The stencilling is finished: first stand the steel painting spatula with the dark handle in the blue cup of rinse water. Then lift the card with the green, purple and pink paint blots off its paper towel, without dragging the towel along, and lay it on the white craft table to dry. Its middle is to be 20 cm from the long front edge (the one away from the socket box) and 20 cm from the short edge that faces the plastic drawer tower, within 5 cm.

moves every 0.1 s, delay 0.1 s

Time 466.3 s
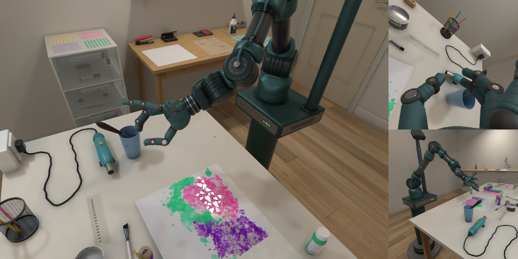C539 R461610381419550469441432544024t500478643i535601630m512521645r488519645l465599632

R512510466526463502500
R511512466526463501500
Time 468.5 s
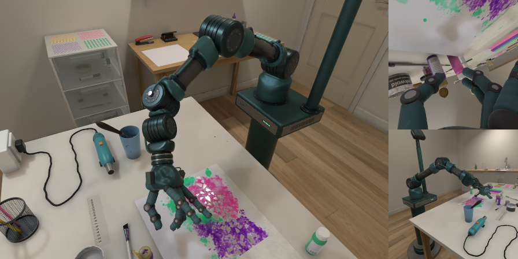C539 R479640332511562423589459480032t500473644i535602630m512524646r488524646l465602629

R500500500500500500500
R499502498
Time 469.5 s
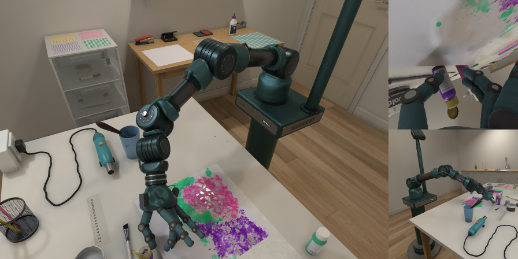C539 R475654325512563423589459481032t500473644i535602630m512524646r488524646l465602629

R500512498
R502508497
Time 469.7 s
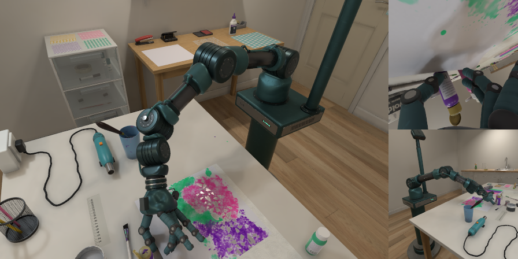C539 R475656324512562423589459481032t500473644i535602630m512524646r488524646l465602629

R505504496
R509501494
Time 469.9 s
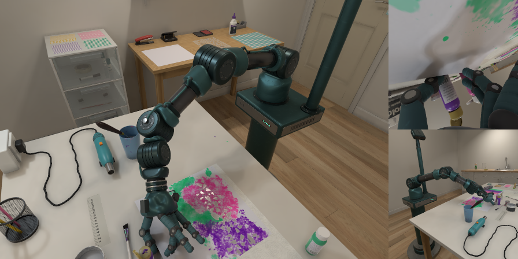C539 R476657323512562423589459481032t500473644i535602630m512524646r488524646l465602629

R510501495
R509500496t500503500m500498500r500498500
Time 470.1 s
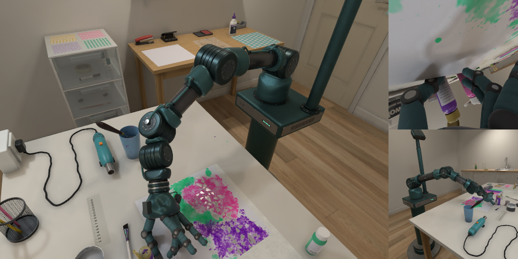C539 R478657322512562423589459481032t500474644i535602630m512524646r488524646l465602629

R505499499t500505500m500495500r500495500
R503498502
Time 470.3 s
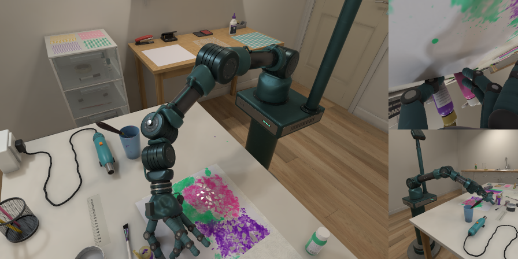C539 R479657322512562423589459481029t500475644i535602630m512523646r488523646l465602629

R501496504t500505500m500495500r500495500
R502495504t500505500m500495500r500495500
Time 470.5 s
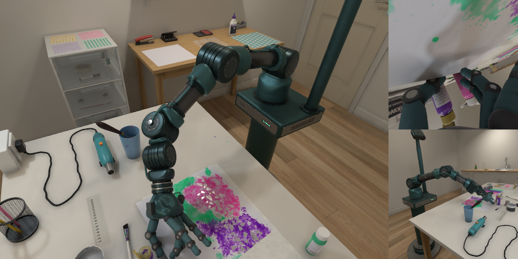C539 R480656323512562423589459481024t500478644i535602630m512520646r488520646l465602629

R502494504t500505500m500495500r500495500
R503494505t500505500m500495500r500495500
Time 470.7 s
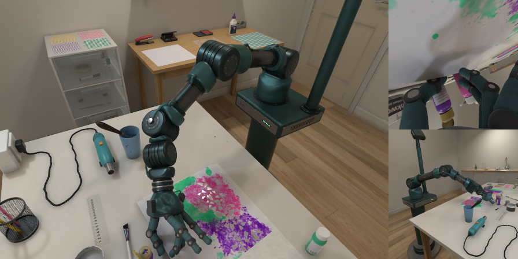C539 R480655323512562423589459481018t500480644i535602630m512517646r488517646l465602629

R503494505t500505500m500495500r500495500
R503494505t500505500m500495500r500495500
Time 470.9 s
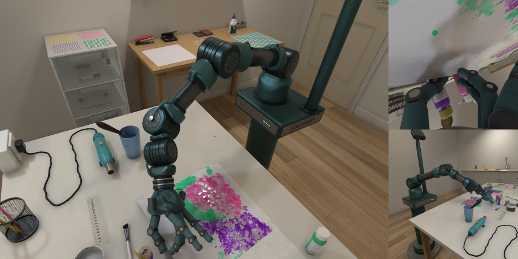C539 R481654324512562423589459481013t500482644i535602630m512514646r488514646l465602629

R503494505t500505500m500495500r500495500
R503493505t500505500m500495500r500495500
